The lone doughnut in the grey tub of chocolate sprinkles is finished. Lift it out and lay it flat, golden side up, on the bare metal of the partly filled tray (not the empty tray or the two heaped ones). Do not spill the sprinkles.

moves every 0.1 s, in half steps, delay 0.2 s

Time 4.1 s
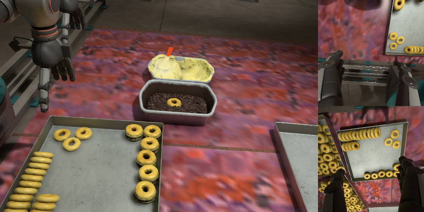C536 R434610422500600500508500600126t500425645i523574647m500574647r477574647e401557344 L425609516500600500492500400126t500576645i523426647m500426647r477426647e350579490

hold
B500502496
B500506487
B500513475
B500520462
B499526451
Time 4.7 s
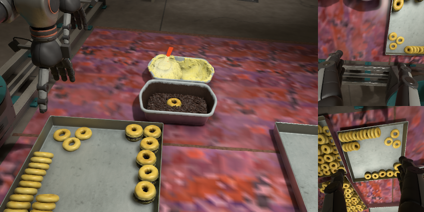C536 R434610421500600500512500599126t500425645i523574647m500574647r477574647e398557344 L428609515500600500488500401126t500576645i523426647m500426647r477426647e352579492

B498530441
B496534434
B494537428
B492539425
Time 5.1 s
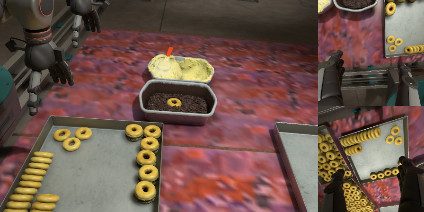C536 R430610417500600500529500596126t500425645i523574647m500574647r477574647e381557347 L441610510500600500471500404126t500576645i523426647m500426647r477426647e362579500

B490538424
B488537425
B486534429
B485530435
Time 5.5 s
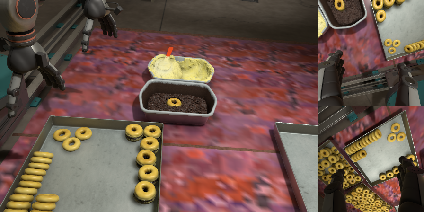C536 R422610413500600500550500586126t500425645i523574647m500574647r477574647e358557356 L453609501500600500450500414126t500576645i523426647m500426647r477426647e374579510

B486526443
B488521452
B490515463
B493510476
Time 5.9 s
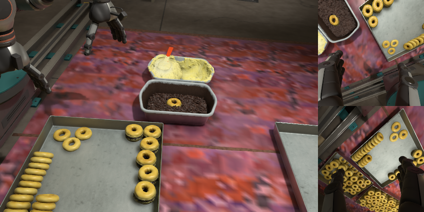C536 R411610412500600500565500576126t500425645i523574647m500574647r477574647e338557368 L458610493500600500435500424126t500576645i523426647m500426647r477426647e381579516

B497505489
hold
hold
hold
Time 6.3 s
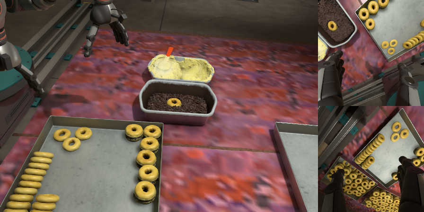C536 R408610412500600500568500573126t500425645i523574647m500574647r477574647e334557371 L458610491500600500432500427126t500576645i523426647m500426647r477426647e383579517

hold
L514506507500506500500t500499500i500501500m500501500r500501500
L530514516500512500500t500493500i500507500m500507500r500507500
L547522526500516500500t500488500i500512500m500512500r500512500
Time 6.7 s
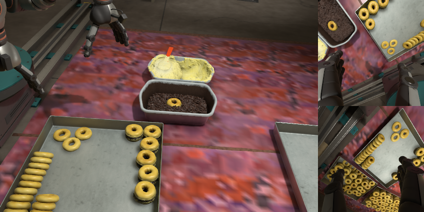C536 R408610412500600500568500573126t500425645i523574647m500574647r477574647e334557371 L459610492500600500431500428126t500576645i523426647m500426647r477426647e384579518

L559528534500522500500t500488500i500512500m500512500r500512500
L571534539500528500500t500490500i500511500m500511500r500511500
L578536544500530500500t500493500i500511500m500511500r500511500
L580536543500530498500t500494500i500511500m500511500r500511500
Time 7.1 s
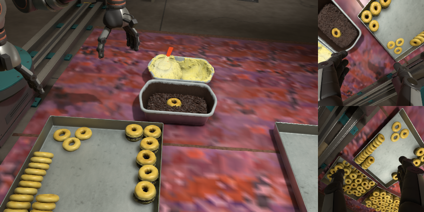C536 R408610412500600500568500573126t500425645i523574647m500574647r477574647e334557371 L472616499499600500420500440106t500563645i523440647m500440647r477440647e395580525

L580536543500530498500t500494500i500511500m500511500r500511500
L580538545500530498500t500493500i500504500m500504500r500504500e567484550
L582538545500530498500t500492499i500504500m500504500r500504500
L580538545500530498500t500492499i500503500m500503500r500503500
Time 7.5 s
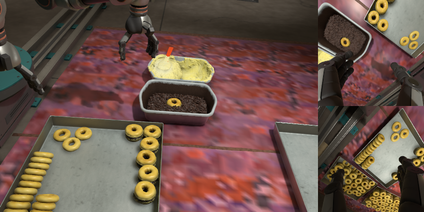C536 R408610412500600500568500573126t500425645i523574647m500574647r477574647e334557371 L489624508499600500408499460088t500557646i523451647m500451647r477451647e410578535

L580536545500530498500t500500499i500502500m500502500r500502500
L580536543500532498500t500492501i500507500m500507500r500507500
L579538541500530498500t500498500i500501500m500501500r500501500
L571534539500528498500t500495500i500502500m500502500r500502500
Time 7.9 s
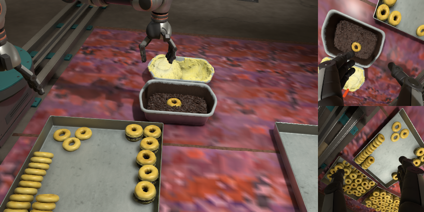C536 R408610412500600500568500573126t500425645i523574647m500574647r477574647e334557371 L507633518499600500401499483080t500552645i523454647m500454647r477454647e426572541

L561530535500524498500t500488499i500505500m500505500r500505500
L549524528500520498500t500499500i500498500m500498500r500498500
L539518520500516498500t500501500
L528512514500510498500
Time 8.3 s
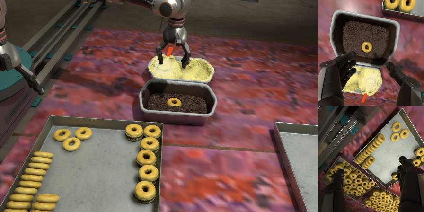C536 R408610412500600500568500573126t500425645i523574647m500574647r477574647e334557371 L521639525499600500400499501068t500543645i523458647m500458647r477458647e439566542

L519508510500506500500
hold
L502500502
hold
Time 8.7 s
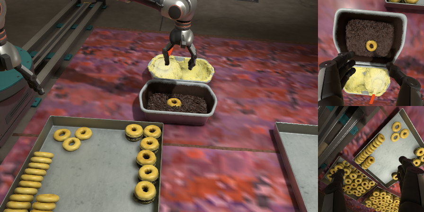C536 R408610412500600500568500573126t500425645i523574647m500574647r477574647e334557371 L526641528499600500400499507075t500547645i523454647m500454647r477454647e444563541

hold
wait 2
R500506500e500508500 L500506500e498508502
R500518500e500518500 L500518500e498518502
R500530500e500530500 L500530500e498530502
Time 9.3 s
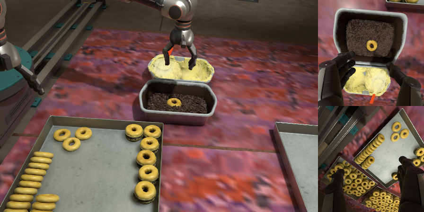C536 R408611412500600500568500573126t500425645i523574647m500574647r477574647e334557371 L525642528500600500400500507076t500547645i523454647m500454647r477454647e444564542

R500540500e500538500 L500540500e500538500
R500550500e498544502 L500550500e502542498
R500552500e498544502 L502552500e501542496
R500544500e500542500 L500546500e500542498
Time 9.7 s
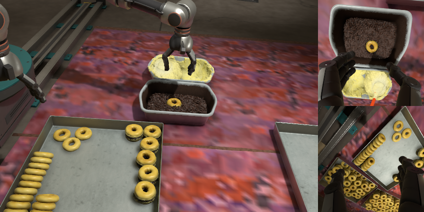C536 R408620412500600500568500573126t500425645i523574647m500574647r477574647e334565371 L525651528500600500400500507076t500547645i523454647m500454647r477454647e444571541

R500540500e500542500 L500540500e498542500
R500542500e500542500 L500542500e498542500
R500544500e500542500 L500544500e498542500
R500542500e500542500 L500542500e498542500
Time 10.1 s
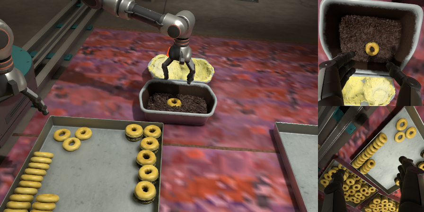C536 R408630412500600500568500573126t500425645i523574647m500574647r477574647e333574371 L526660528500600500400500507076t500547645i523454647m500454647r477454647e444581541

R500540500e500542500 L500540500e498542500
R500540500e500542500 L500540500e498542500
R500540500e500542500 L500542500e498542500
R500540500e500542500 L500542500e498542502
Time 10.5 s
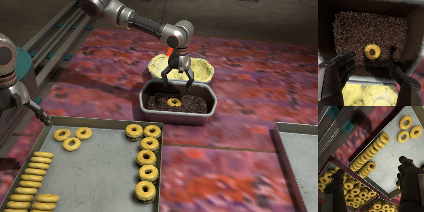C536 R408639412500600500568500573126t500425645i523574647m500574647r477574647e333584371 L526670528500600500400500507076t500547645i523454647m500454647r477454647e444590541

R500542500e500542500 L500542500e498542500
R500542500e500542500 L500540500e498542500
R500536500e500540498 L500536500e497542503
R500526500e502536498 L500526500e495540507
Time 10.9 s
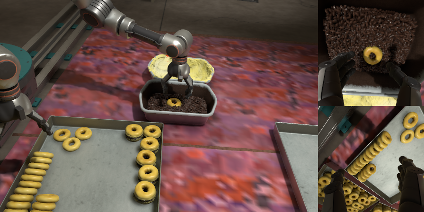C536 R408648412500600500568500573126t500425645i523574647m500574647r477574647e333593371 L526679528500600500400500507076t500547645i523454647m500454647r477454647e444599541

R500514500e502522498 L500514500e497524505
hold
hold
hold
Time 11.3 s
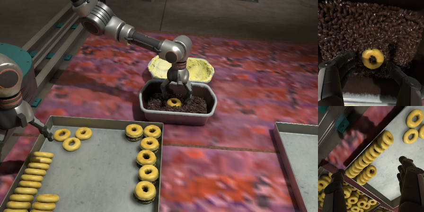C536 R408651412500600500568500573126t500425645i523574647m500574647r477574647e334598371 L525682528500600500400500506076t500547645i523454647m500454647r477454647e444605542

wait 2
L498504500t500495500i500504500m500504500r500504500
L494506501
L492508502500500498500i500504500m500504500r500504500
L492508500t500499500i500501500m500501500r500501500
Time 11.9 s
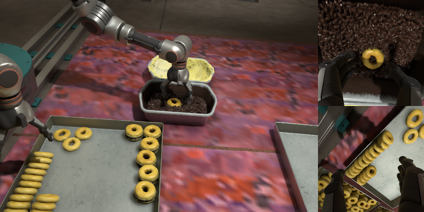C536 R408652412500600500568500573126t500425645i523574647m500574647r477574647e334598371 L525683528500600500400500507073t500546645i523455647m500455647r477455647e443605542

L494510501t500496500i500502500m500502500r500502500
L497510503t500500499i500501500m500501500r500501500
L498512500t500496500i500502500m500502500r500502500
L500512500t500499500i500502500m500502500r500502500
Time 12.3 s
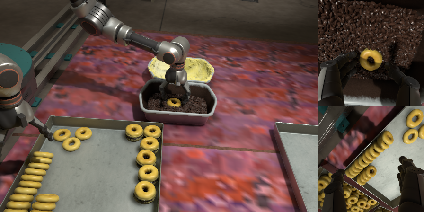C536 R408652412500600500568500573126t500425645i523574647m500574647r477574647e334598371 L524685528501600500400501506067t500542645i523458647m500458647r477458647e442606542

L502512500t500497500
L500512500t500501500
L500512500
L500512500
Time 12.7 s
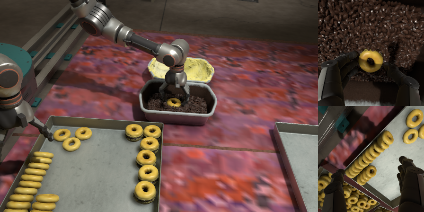C536 R408652412500600500568500573126t500425645i523574647m500574647r477574647e334598371 L524687528501600500400501506063t500540645i523460647m500460647r477460647e443606541

L500512500
L500514500t500501500
L500514500
L498516500
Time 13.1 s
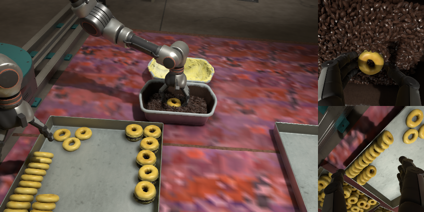C536 R408652412500600500568500573126t500425645i523574647m500574647r477574647e334598371 L524689528501600500400501507064t500541645i523460647m500460647r477460647e443606540

L498518498
L498500498
Li500499500m500499500r500499500
hold
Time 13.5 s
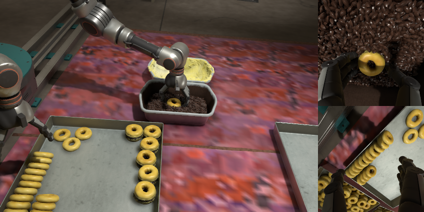C536 R408652412500600500568500573126t500425645i523574647m500574647r477574647e334598371 L524690528501600500400501506065t500543645i523461647m500461647r477461647e443605540

hold
hold
hold
Lt500495500i500505500m500505500r500505500
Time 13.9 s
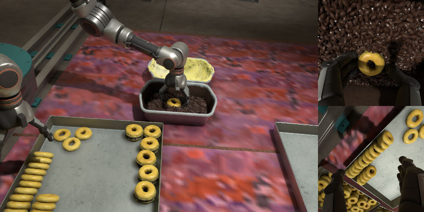C536 R408652412500600500568500573126t500425645i523574647m500574647r477574647e334598371 L524690528501600500400501507065t500542645i523460647m500460647r477460647e443606540

hold
Lt500495500i500505500m500505500r500505500
Lt500495500i500505500m500505500r500505500
Lt500495500i500505500m500505500r500505500
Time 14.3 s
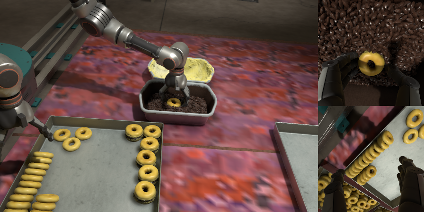C536 R408652412500600500568500573126t500425645i523574647m500574647r477574647e334598371 L524690528501600500400501507060t500540645i523463647m500462647r477463647e443606540

Lt500495500m500505500
Lt500495500
Lt500498500i500501500m500501500r500501500
Lt500495499i500503499m500503499r500503499
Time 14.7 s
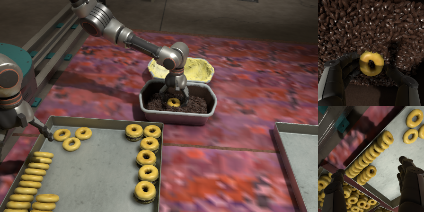C536 R408652412500600500568500573126t500425645i523574647m500574647r477574647e334598371 L524690528501600500400501507055t500538645i523466647m500466647r477467647e443606540

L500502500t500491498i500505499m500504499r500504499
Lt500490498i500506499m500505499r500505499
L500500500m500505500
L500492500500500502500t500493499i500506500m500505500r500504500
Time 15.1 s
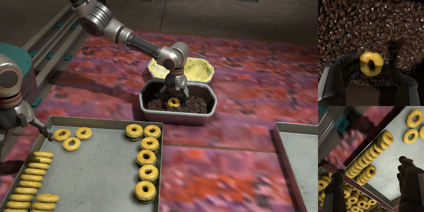C536 R408652412500600500568500573126t500425645i523574647m500574647r477574647e334598371 L524690528501600500400501507050t500535644i523467646m500467646r477469646e443605540

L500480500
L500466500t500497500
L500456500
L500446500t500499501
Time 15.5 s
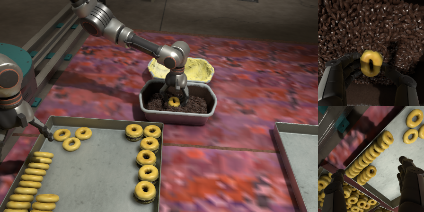C536 R408652412500600500568500573126t500425645i523574647m500574647r477574647e334598371 L524687528500600500400500506044t500531644i523469647m500469646r477472646e443606542

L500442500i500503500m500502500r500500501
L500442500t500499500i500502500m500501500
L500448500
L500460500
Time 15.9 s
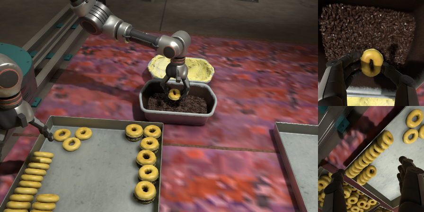C536 R408652412500600500568500573126t500425645i523574647m500574647r477574647e334598371 L524675528500600500400500507046t500533645i523470647m500470647r477472646e441605546

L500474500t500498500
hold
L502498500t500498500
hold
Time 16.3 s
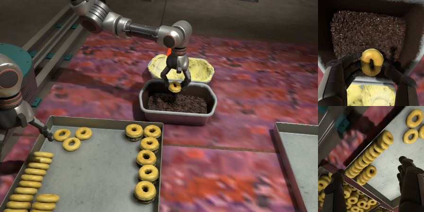C536 R408652412500600500568500573126t500425645i523574647m500574647r477574647e334598371 L524667528500600500400500507047t500534645i523469647m500470647r477472647e441605547

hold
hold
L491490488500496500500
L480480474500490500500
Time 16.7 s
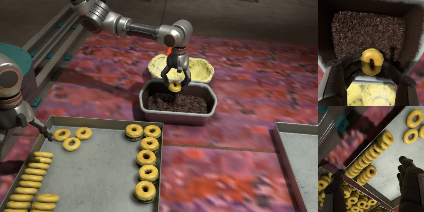C536 R408652412500600500568500573126t500425645i523574647m500574647r477574647e334598371 L524667528500600500400500506047t500535645i523469647m500470647r477472647e441605547

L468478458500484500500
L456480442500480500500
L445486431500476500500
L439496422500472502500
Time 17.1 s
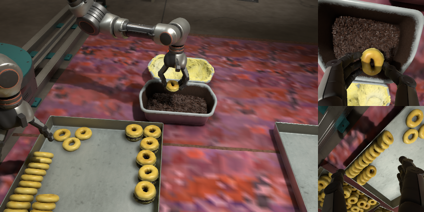C536 R408652412500600500568500573126t500425645i523574647m500574647r477574647e334598371 L519663521500600500400500497047t500535645i523469647m500470647r477472647e436609544

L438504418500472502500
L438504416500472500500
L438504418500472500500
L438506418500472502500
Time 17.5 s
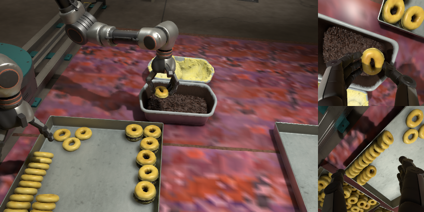C536 R408652412500600500568500573126t500425645i523574647m500574647r477574647e334598371 L506662504500600500403500477047t500535645i523469647m500470647r477472647e425616533

L438506418500472502500
L438504418500472500500
L436506418500472500500e451508446
L436506418500472500500
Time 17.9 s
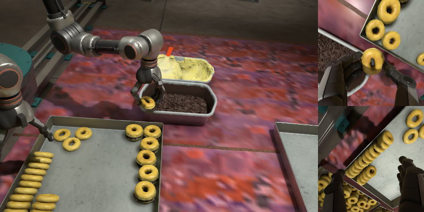C536 R408652412500600500568500573126t500425645i523574647m500574647r477574647e334598371 L492663486500600500410500457047t500535645i523469647m500470647r477472647e414619519

L438506418500472500500
L438504418498472500500
L438506418500472500500
L438512420500472500500e456494451
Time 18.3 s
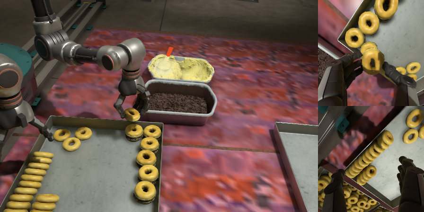C536 R408652412500600500568500573126t500425645i523574647m500574647r477574647e334598371 L478664468500600500421500438047t500535645i523470647m500470647r477472647e403620506

L444530425500472500500e472496476
L450550435500474502500e487500497
L465564455498478500500e497502507
L480570476498484500500e497502507
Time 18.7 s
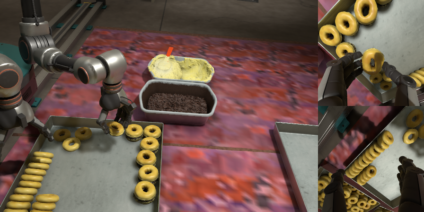C536 R408652412500600500568500573126t500425645i523574647m500574647r477574647e334598371 L465668451500600500436500423047t500535645i523470647m500470647r477472647e396619500

L490566490500492500500e501500504
L497556497
L500542502
L500530502
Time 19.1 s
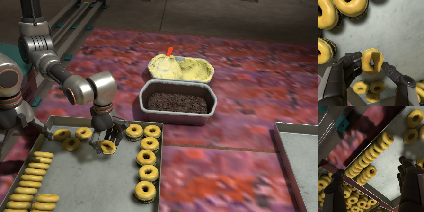C536 R408652412500600500568500573126t500425645i523574647m500574647r477574647e334598371 L461682446500600501444500417047t500535645i523470647m500470647r477472647e397619500

L500520502
L502514502
hold
L500502500
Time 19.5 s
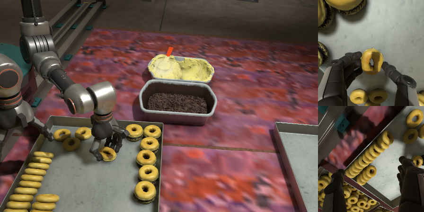C536 R408652412500600500568500573126t500425645i523574647m500574647r477574647e334598371 L461689446500600500444500417047t500535645i523470647m500470647r477472647e397619500

hold
hold
Lr500499500
L500498500t500498500i500501500m500501500
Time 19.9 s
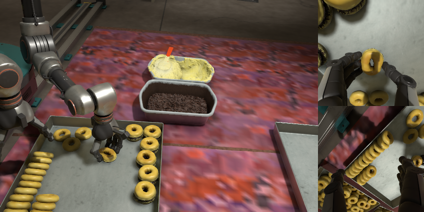C536 R408652412500600500568500573126t500425645i523574647m500574647r477574647e334598371 L461689446500600500444500417047t500535645i523470647m500470647r477472647e397619500

L500488500t500503500i500496500m500495500r500493500
L500476502t500511500i500487500m500487500r500485500
L500454502t500517500i500480500m500480500r500479500
L500432500t500524498i500478499m500477499r500477499
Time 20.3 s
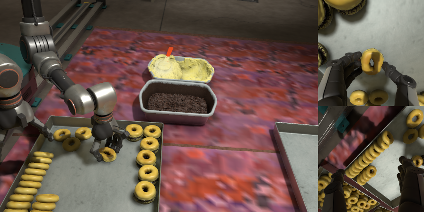C536 R408652412500600500568500573126t500425645i523574647m500574647r477574647e334598371 L461687446500600500444500417051t500536645i523468647m500468647r477469647e397619500

L500414498t500519499i500482499m500482499r500482499e499500496
L502404500t500512499e516502509
L500408500t500504500m500496500e520502506
L500420500t500501500e515498493
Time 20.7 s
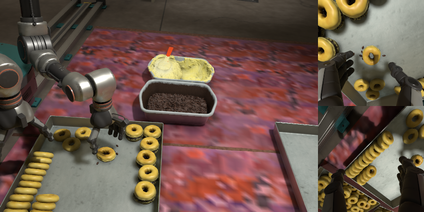C536 R408652412500600500568500573126t500425645i523574647m500574647r477574647e334598371 L461671446500600500444500417095t500557645i523445647m500444646r477446647e397619501

L500440498e509496486
L500460498r500499500e506496488
L500480500
hold
